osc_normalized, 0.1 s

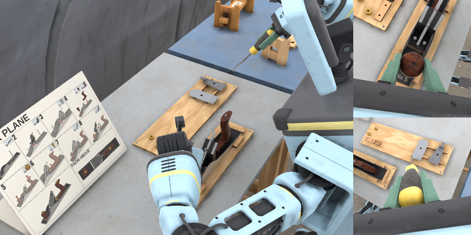R 421 -296 263, 53 38 -76, 57 -82 -1, 29. L 410 204 123, 15 -59 -79, -97 -25 1, 39. Base. Camera -51 990 1025, 42 -65 -63, -84 -54 0

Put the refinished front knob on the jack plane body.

[0.000, 0.000, 0.000, 0.000, 0.000, 0.000, 1.00, -0.001, 0.000, -0.050, 0.000, 0.000, 0.000, 0.99, 0.000, 0.000, 0.000]
